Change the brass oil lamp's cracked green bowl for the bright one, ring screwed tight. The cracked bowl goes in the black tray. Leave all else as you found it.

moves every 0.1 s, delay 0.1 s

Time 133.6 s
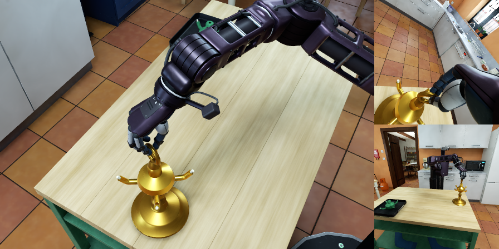C551 R483640351500600500407500463005t510530604i517546605m504549606r490539601l477543592e554604405

R501499500500518500500
R502499500501518500500
R502499500501517500500t507522491
R502500500500517500500
R502500501500517500500
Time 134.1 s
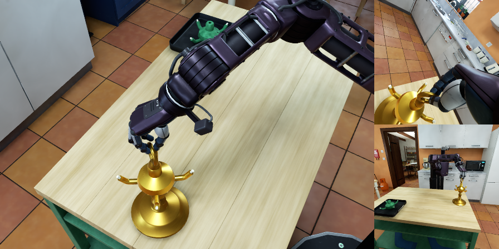C551 R483640351500600500400500493005t510530604i516546605m505550606r490539601l477543592e554601402

R502500501500517500500
R501499500500516500500e499492488
R502499500500515500500t509521491m499487494
R502499500501510500500
R502500500
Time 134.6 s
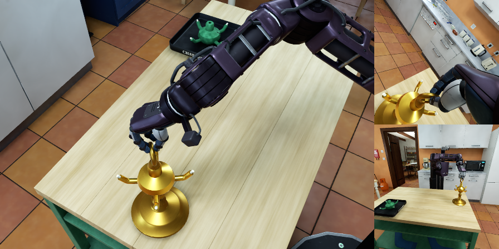C551 R483640352500600499402500520006t509530604i516545605m504551606r490539601l477543592e553598397

Rt511522490i501490496
hold
hold
R502499499t505512496i499495498m500493497
Rt499500500i499500500m500499500
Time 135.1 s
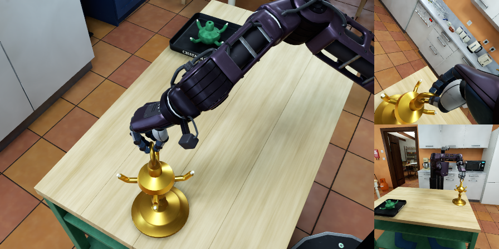C551 R483640352499600500403499523006t510529604i519545605m503550606r490539601l477543592e553597396

R502498499t499498500i498502500m500502500r500502500l500502500
R502497499t500496500i499504500m500504500r500505500l500505500e502496498
R502490500500496500500t501491500i500512500m500510499r499517501l500515500e505491499
R502482500500492500500t502480500i500526499m501517499r499526502l499524501e507490502
R505474500500488500500t502471500i500533500m501527499r499537501l499530498
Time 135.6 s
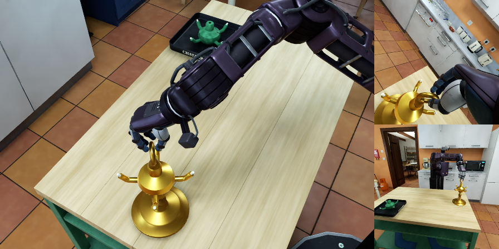C551 R483639352500600500402500522016t510524604i517551605m503556606r489545601l476549592e554596395

R511470500500486500500t502472500i500528500m500524501r501534500l500528494
R525473502500488500500t501480498m500520499r501522500l501515495
R539478504500491500500i500507498m500510499r501511499l501510495e523487527
R547483505500492500500t501496499i500503499e528484529
R546485505500493500500e527488526
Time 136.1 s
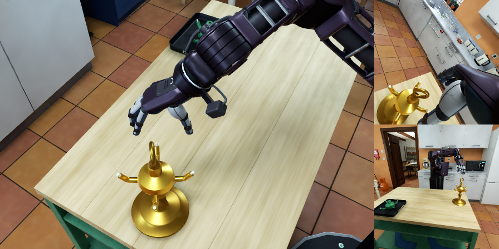C551 R491627353500600500400500503081t512490603i517587605m503589605r489589603l476584588e560591403

R540488504500495499500e522494522
R533490503500496499500
R527492503500497499500
R521494502500497500500
R513496501
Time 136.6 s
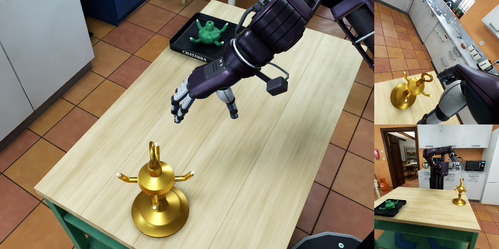C551 R509621356500600500400500493081t513489603i518589604m503590605r490590602l476588586e570587413

hold
R501500498500500499500
hold
hold
hold
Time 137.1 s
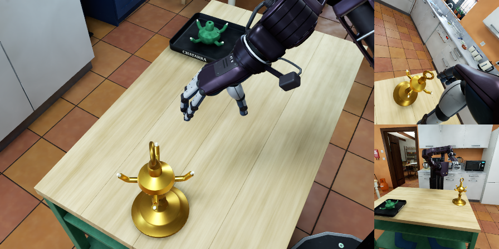C551 R512620356500600500400500492081t513489603i518589604m503590605r490590602l476588586e572588415

hold
hold
hold
hold
hold
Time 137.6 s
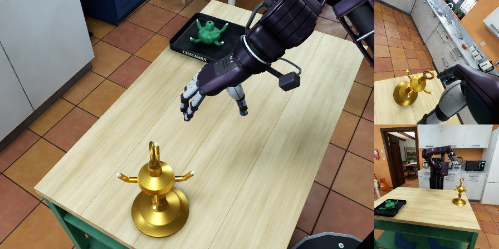C551 R512620356500600500400500492081t513489603i518589604m503590605r490590602l476588586e572588415

hold
hold
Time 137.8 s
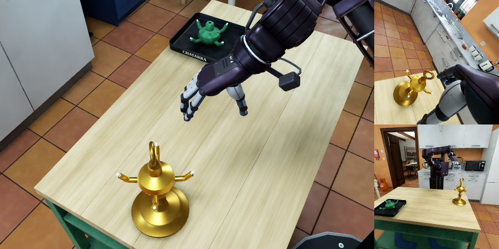C551 R512620356500600500400500492081t513489603i518589604m503590605r490590602l476588586e572588415

hold
hold
hold
hold
hold
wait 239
done
